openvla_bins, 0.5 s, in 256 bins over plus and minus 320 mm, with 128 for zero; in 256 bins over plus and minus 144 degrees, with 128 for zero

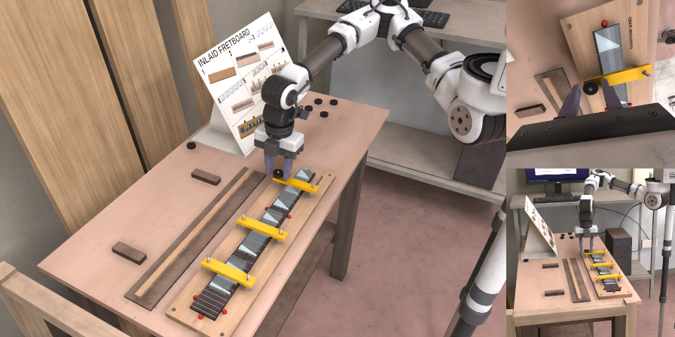R 63 8 1108, 2 78 62, 85 31 -42, 39. Base. Camera 753, -2 -79 -62

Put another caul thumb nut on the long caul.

144 106 152 128 112 116 90 128 128 128
